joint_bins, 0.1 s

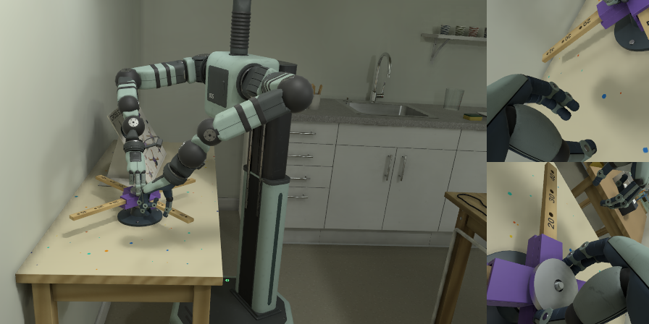R joints 81 13 80 93 40 10 -94, 438 100 95, 2 1 -100, 24 97 1, 51, tips 13 7 105, 19 71 105, 6 70 105, -9 36 47. L joints 117 72 38 107 27 -6 -98, 463 320 117, 0 1 -100, -75 66 1, 34, tips 12 -16 104, 20 -63 106, 5 -63 105, -8 -34 56. Torso joints 795. Base. Camera 842 1326 620, -51 -80 -31, -85 51 7

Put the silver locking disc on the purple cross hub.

128 128 128 129 128 128 128 118 128 121 128 128 131 128 128 131 128 128 128 128 128 128 128 128 128 128 128 111 128 128 128 128 128 128 128 128 128 128 128 128 128 128 128 128
